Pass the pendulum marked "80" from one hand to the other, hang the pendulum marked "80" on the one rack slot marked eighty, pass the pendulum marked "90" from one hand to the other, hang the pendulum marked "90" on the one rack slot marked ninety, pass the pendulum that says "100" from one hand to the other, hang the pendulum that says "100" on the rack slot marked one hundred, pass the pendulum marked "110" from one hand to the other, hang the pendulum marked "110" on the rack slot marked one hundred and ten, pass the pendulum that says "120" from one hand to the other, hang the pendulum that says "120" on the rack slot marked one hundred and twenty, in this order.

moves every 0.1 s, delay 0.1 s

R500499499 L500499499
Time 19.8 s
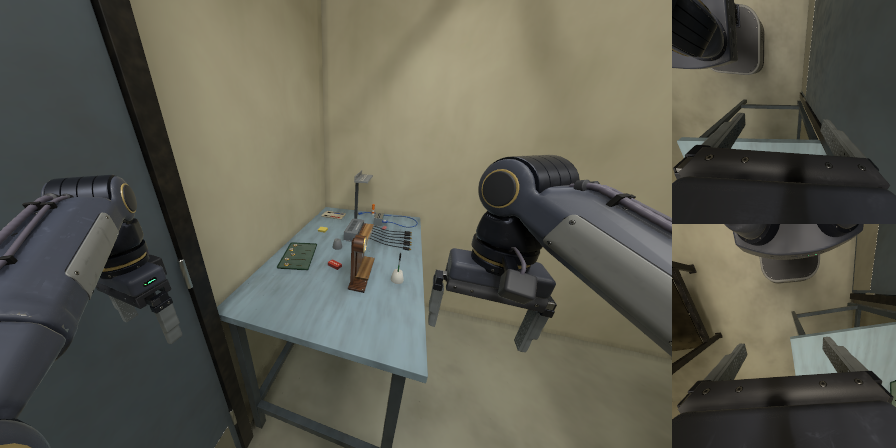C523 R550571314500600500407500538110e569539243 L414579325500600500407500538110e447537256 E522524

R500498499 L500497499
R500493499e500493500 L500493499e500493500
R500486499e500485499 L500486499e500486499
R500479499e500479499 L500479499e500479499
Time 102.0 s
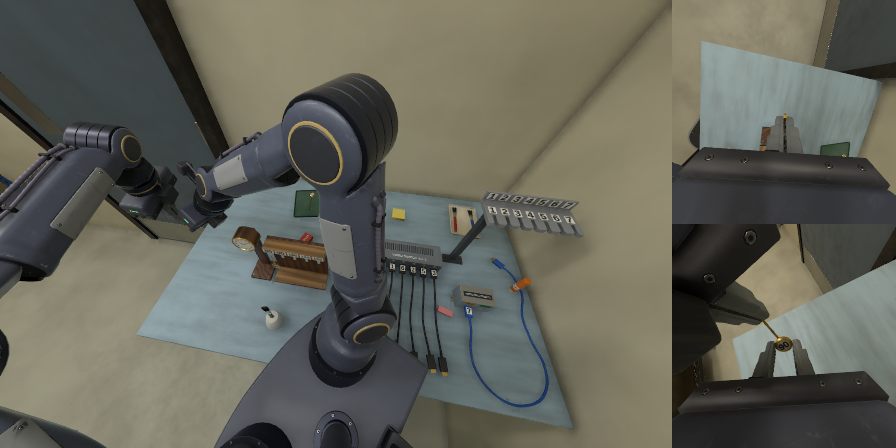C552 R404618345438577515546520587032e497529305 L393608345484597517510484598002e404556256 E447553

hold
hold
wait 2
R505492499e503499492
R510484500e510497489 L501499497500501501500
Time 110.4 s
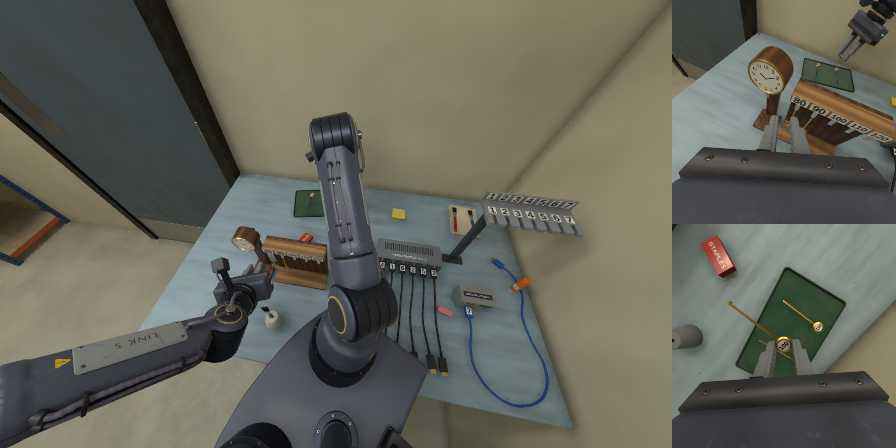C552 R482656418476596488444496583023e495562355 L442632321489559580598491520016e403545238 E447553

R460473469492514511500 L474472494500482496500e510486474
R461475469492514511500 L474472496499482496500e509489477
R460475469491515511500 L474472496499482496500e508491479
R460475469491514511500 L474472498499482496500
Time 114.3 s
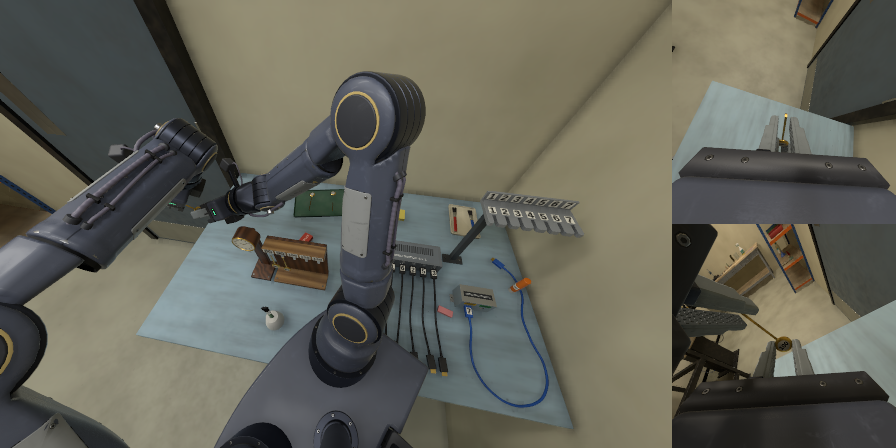C552 R405612350409541510530544585023e509533320 L398597347438576520503477597016e416550259 E447553

L500499498500501500484
Le496503500
hold
hold
L501499499
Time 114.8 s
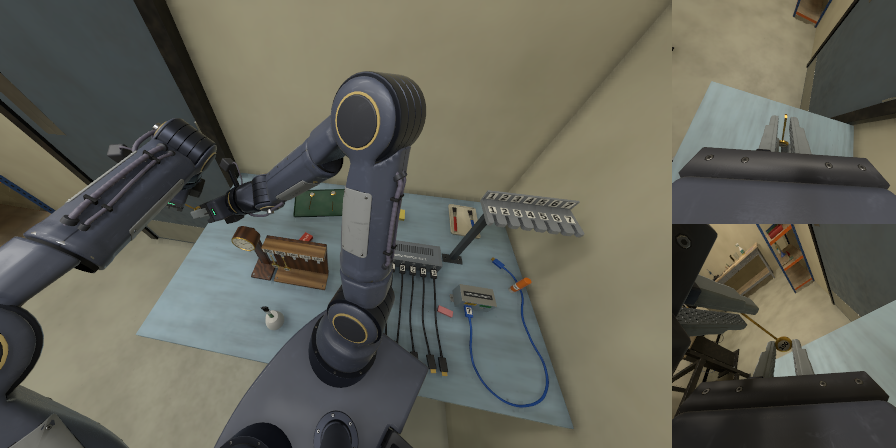C552 R405612350409541510529544585023e509533320 L398597347438576520503477597004e415551259 E447553

hold
L501499498500500500500
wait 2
R500499499500500500517
hold
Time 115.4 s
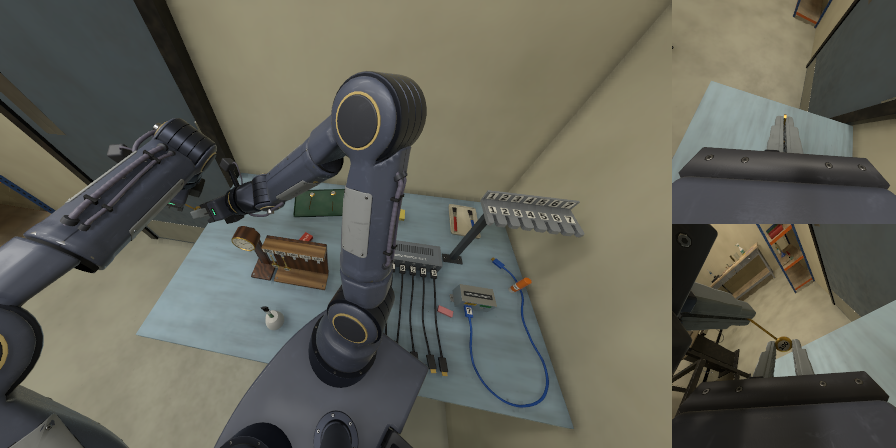C552 R405612350409541510529545585023e509533320 L398597347438576520503477597002e415551259 E447553

hold
hold
hold
hold
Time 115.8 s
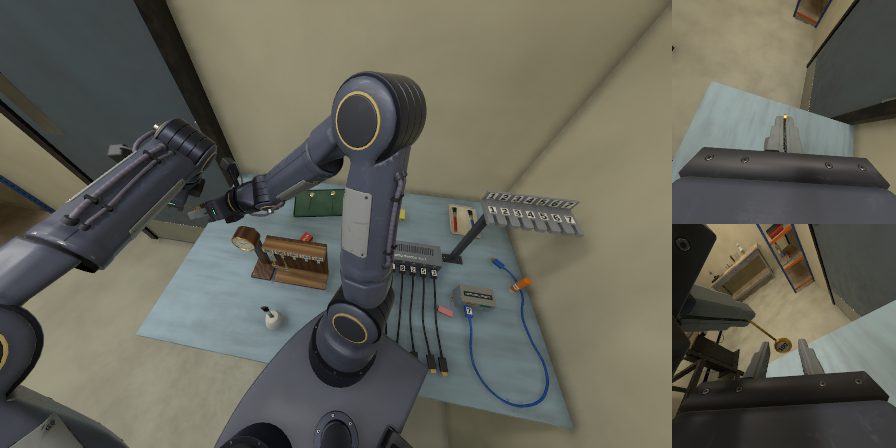C552 R405612350409541510529545584040e509533320 L398597347438576520503477597002e415551259 E447553

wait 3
R508494498
R516490499501500500500 L500499497
R524491506503496497500 L500496490501505501500
R527497514505492494500 L500494482501510503500
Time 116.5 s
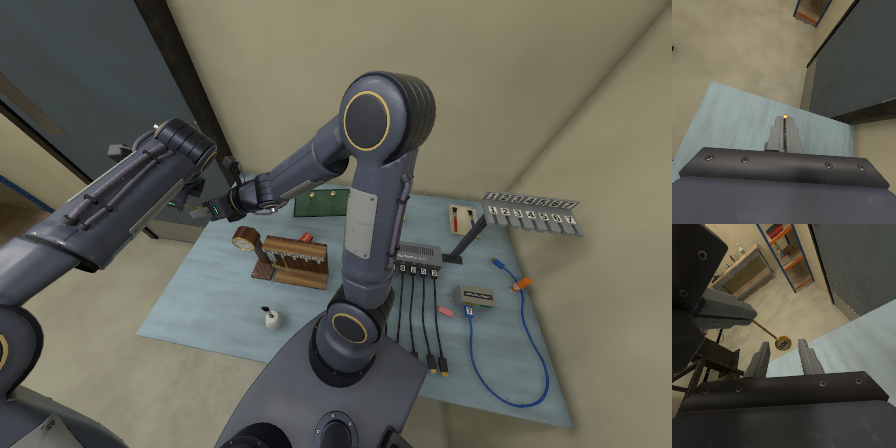C552 R408610350409541510529544585040e513532319 L398597347438576520503477597002e415551259 E447553

R526506523507488491500 L504495473502515504500
R524514528508486490500 L510499468502517505500
R522520531509485489500 L517504468502519505500
R522521532509485489491 L522510472501519505500
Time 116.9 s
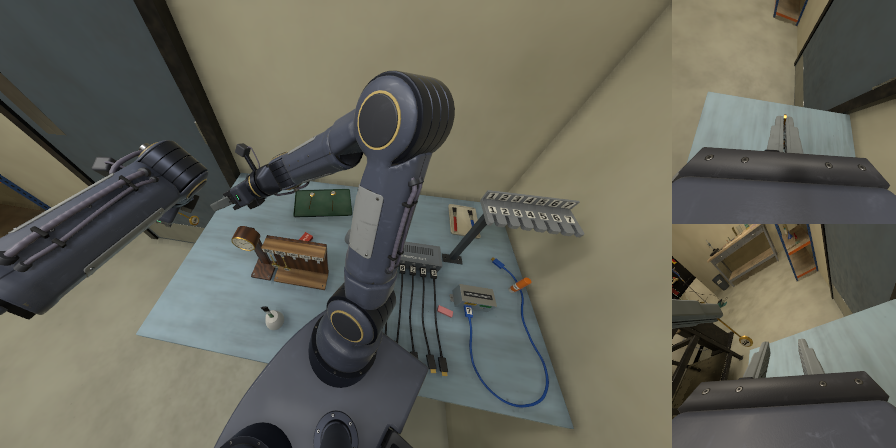C552 R418612359413550501520534592040e515532319 L400596338439572534523475594002e411543244 E447553

R522523534509485488500 L527515476501520505500
R521522533509485489500 L530518481501520505500
R521523532509485489500e475511520 L531520485502520505500
R521522531509486489500 L532521488502519505500e498498490
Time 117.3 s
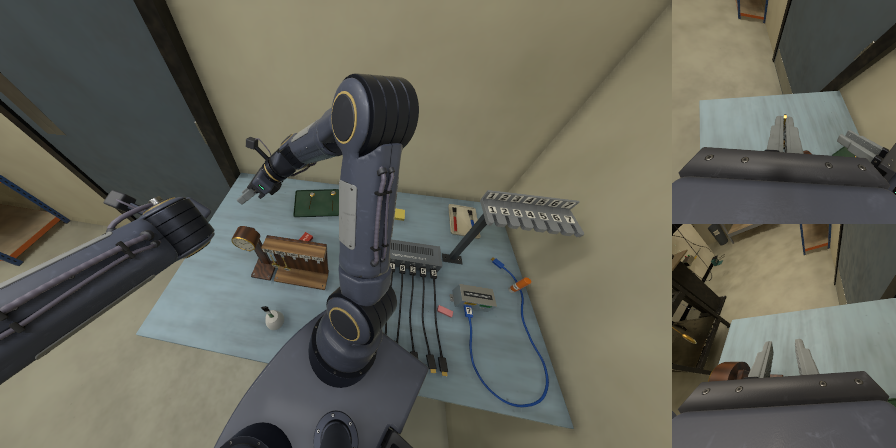C552 R428622374425565489502519598031e505537329 L411602328447566553553477582002e411537229 E447553

R521523532509485489500 L533523490502520505500
R522523533509485489500 L533524491501520506500
R522524533509485489500 L533524493501520506500
R523524532509486489500 L534524494502520505500
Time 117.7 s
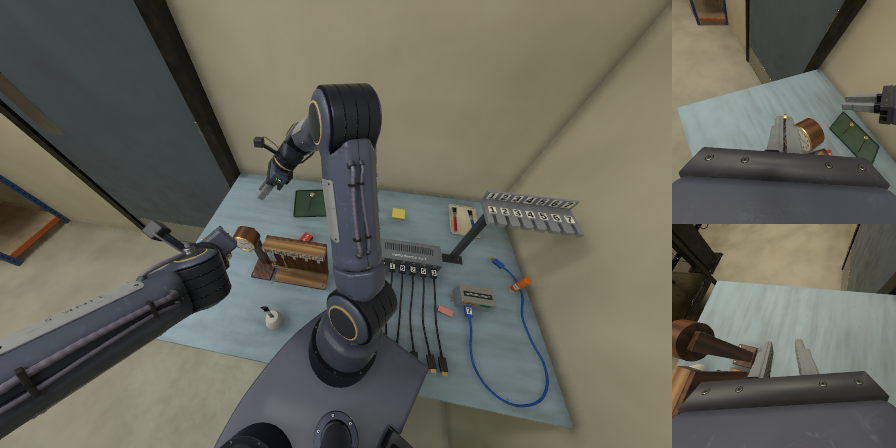C552 R436630386437576484486509599031e498542336 L423610325457561567572479566002e411537228 E447553

R523524532509486489500 L534525496502520505500
R522523532509486490500 L533525497502520505500
R522524531509485490500 L533525499502520505500
R522525531509485489500 L533525500502519505500
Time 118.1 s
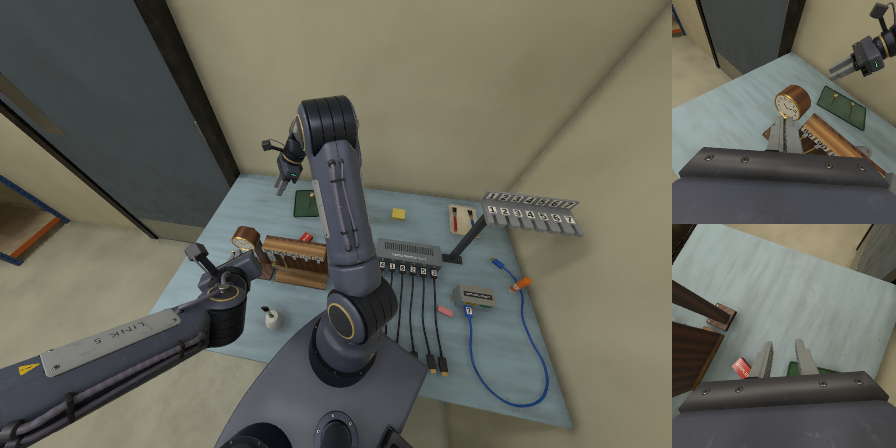C552 R445641400453587482466501594031e492550345 L436621323473556578589484542002e410539233 E447553

R523525531509485489500 L534526500502520506500
R522525531509486489500 L533526501502520506500
R522525530509486490500 L532525503502520505500
R522526530509486489500 L531526505502519505500
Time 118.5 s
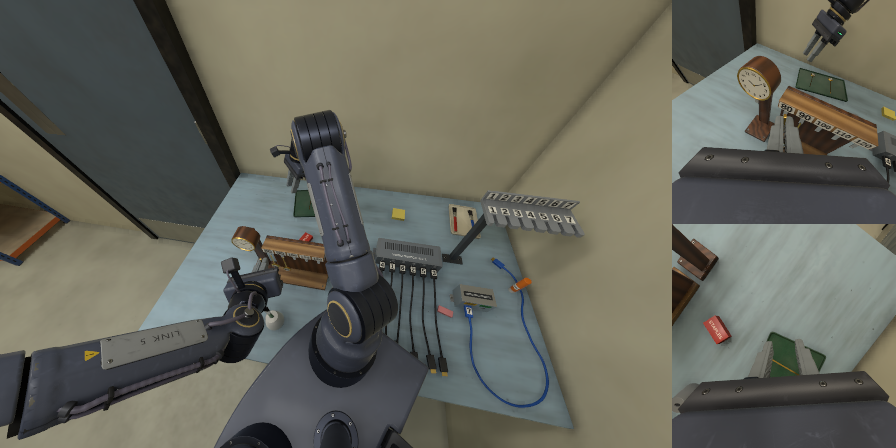C552 R455651413471594485447497584031e487561353 L450632324492553585598491515002e407546245 E447553

R522527529509486489500 L528525508502518505500
R521528528509486489500 L525522509502517505500
R520529527509486490500 L518517508501513503500
R519529525509486490500 L512512507501508502500
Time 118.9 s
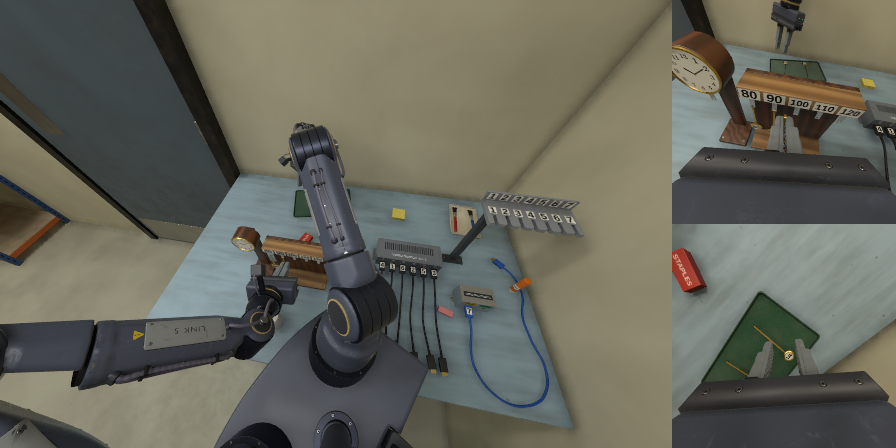C552 R464663425488599492430497571031e484573359 L462642327510551586599498489002e405556258 E447553

R514524518507488492500 L507508507501504501500
R510518512506492494500 L505506506
R505509506504496497500 L502503503
hold
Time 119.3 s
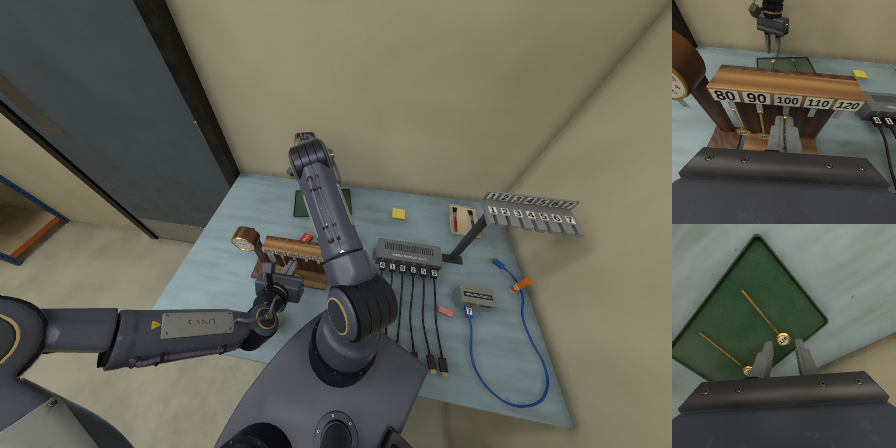C552 R470673434500600501419500559031e482582362 L465647330516550585598500481002e405561262 E447553

L500499499
R500498498500500500500
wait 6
L501500500
L501502502
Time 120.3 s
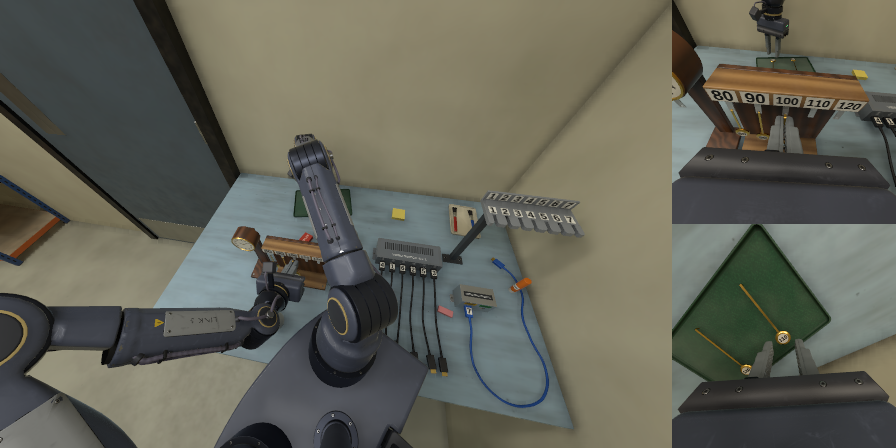C552 R470674434501600502418500558031e481582362 L465647331516550585598500482002e405561263 E447553

L501504502
L501504502
L501503502
L501501503
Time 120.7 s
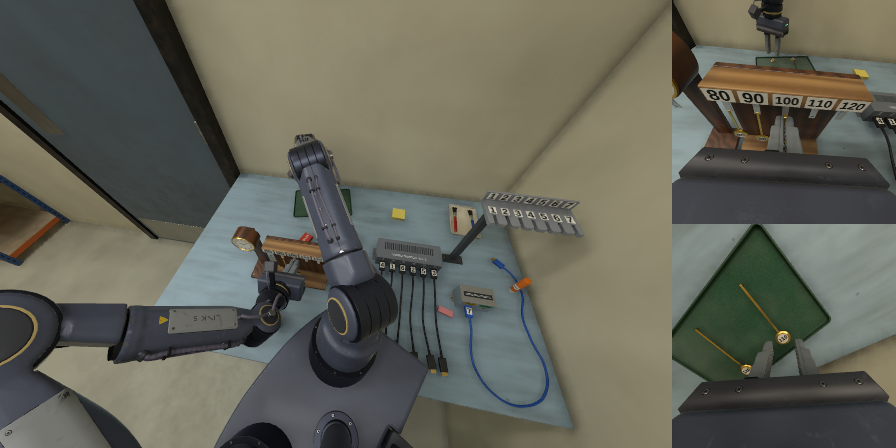C552 R470674434501600502418500558031e481582362 L466648332516550585598500482002e405563264 E447553

L501500503
L501500504
hold
hold
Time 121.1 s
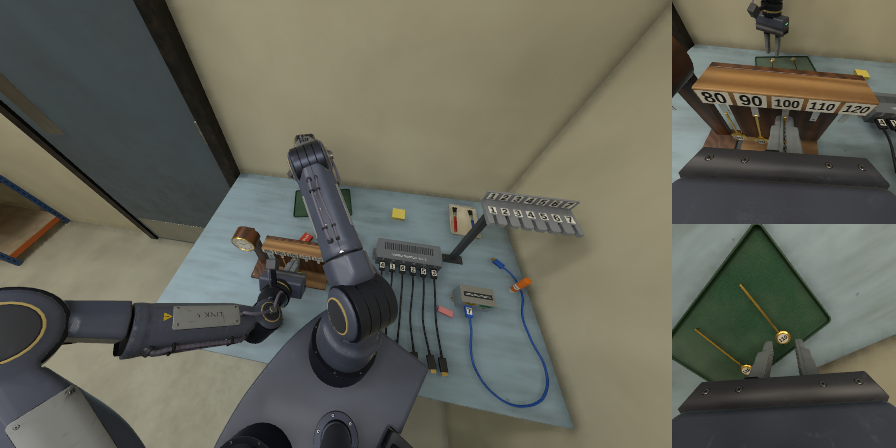C552 R470674434501600502418500558031e481582362 L466649334516550585598500482002e406563265 E447553

hold
R501505499500499500500 L500499500500500500514
R502511499500498500500 L500499499
R502513499
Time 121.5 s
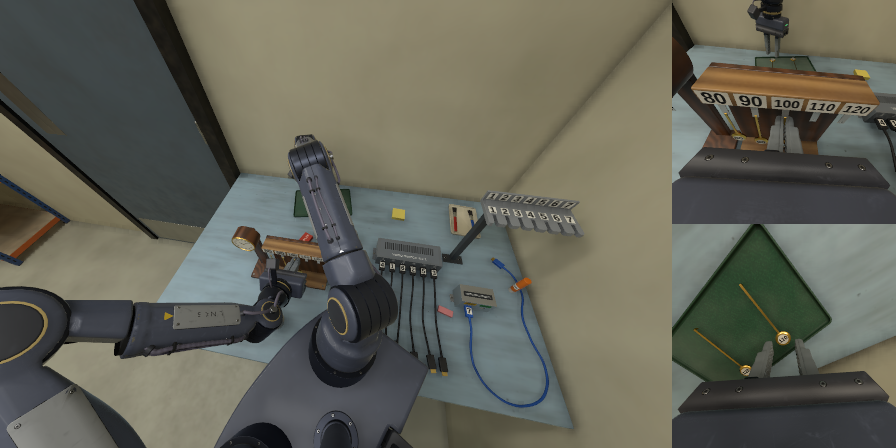C552 R470677434501600502417500556031e481584363 L466649334516550585598500481002e406563265 E447553

R502511499500499500500
R501509498
R501507498
hold
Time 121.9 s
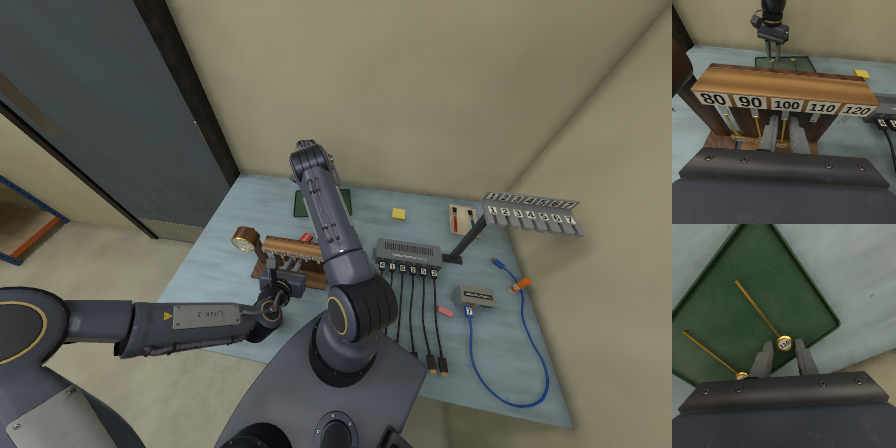C552 R471681434501600502417500556031e481586364 L466649334516550585598500481016e406563265 E447553

hold
R500500499
hold
hold
R500500499501500500469
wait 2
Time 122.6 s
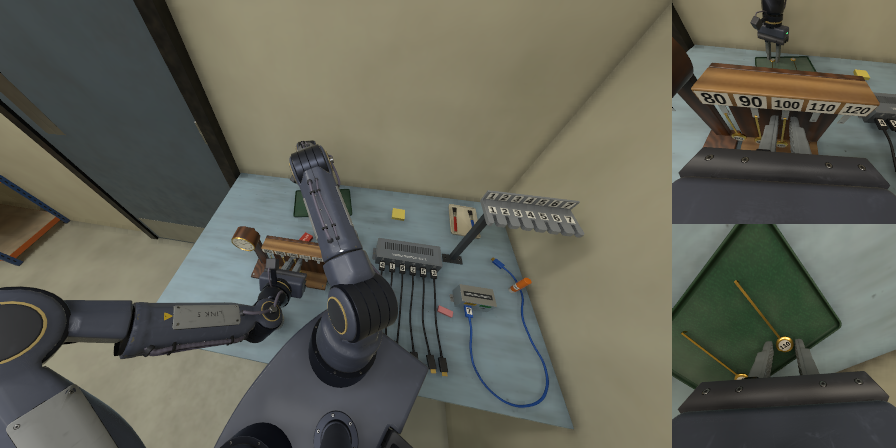C552 R471681434501600502417500556031e481586364 L466649334516550585598500481016e406563265 E447553

hold
hold
hold
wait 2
R500491498 L498496490
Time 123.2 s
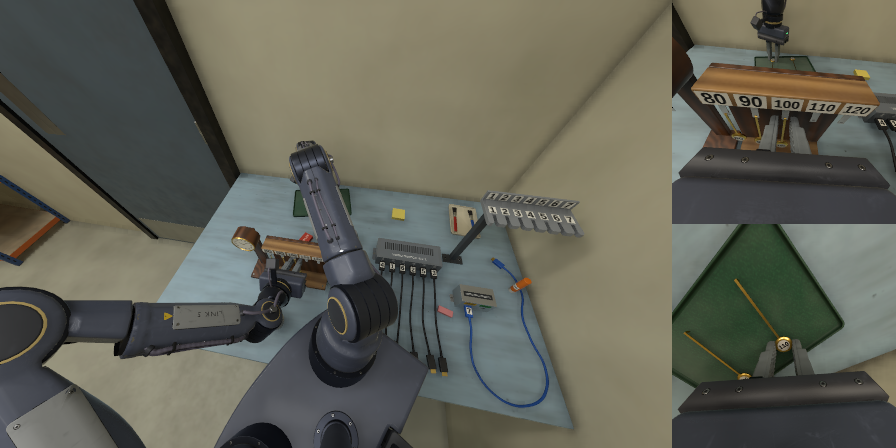C552 R471681434501600502417500556023e481586364 L466649334516550585598500481016e406563265 E447553

R498481497500501501500 L495492481500499500500
R493468491498506503500 L488487476498494498500e494486482
R487463484497511505500 L482484477495489495500
R480460478496515507500 L474480480493485493500
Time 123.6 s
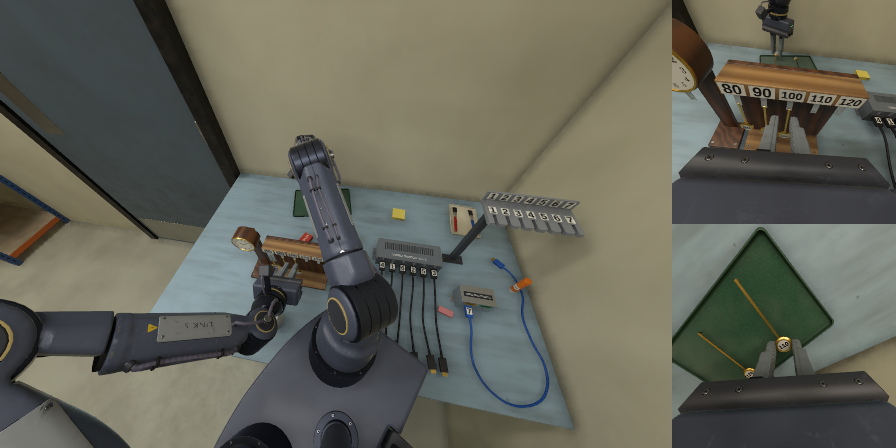C552 R469673432499600501420499560023e482581362 L463645327512552585599498487016e404560261 E447553

R475460473495517508500 L469478483493483493500
R474463469495517508500 L466478487493483493500
R472464467495517508500 L464477490492482493500
R472467467495516507500 L464476492492482493500
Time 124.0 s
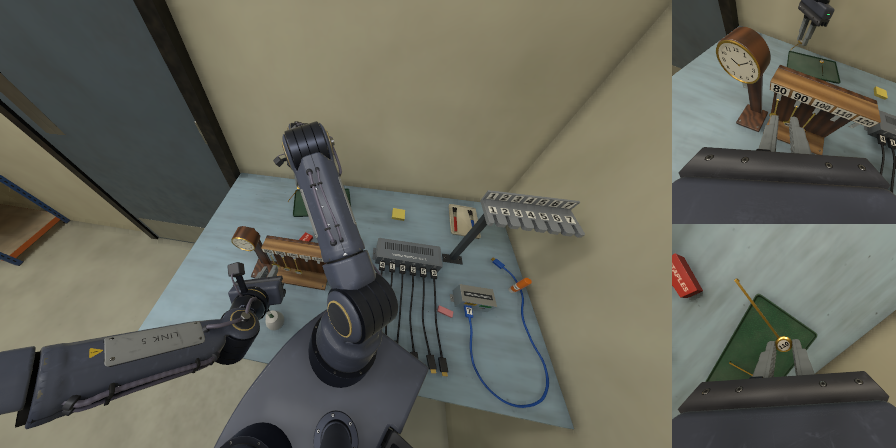C552 R458656420486599496439495579023e482564353 L448636321497561579598487514016e405545241 E447553

R471468466495517507500 L465476493493482493500
R471469464495517508500e499471474 L464476495493483493500
R470470463495517508500 L464477496492483493500
R470472462495517508500 L464476498492482493500
